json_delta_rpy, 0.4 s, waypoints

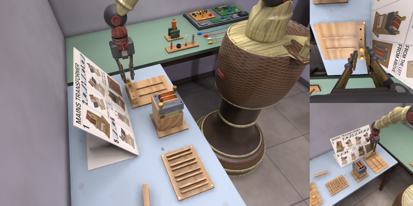R 669 -12 110, 0 0 -100, 99 10 0, 24. Base. Camera 670 705 680, -11 -67 -73, -97 22 -6

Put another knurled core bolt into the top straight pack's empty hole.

{"arm": {"position": {"x": -0.5, "y": 3.6, "z": -26.7}, "rotation": {"roll": -0.2, "pitch": -0.7, "yaw": 0.4}}, "base": {"forward": 0.1, "left": -0.1, "turn_left": 0.0}}
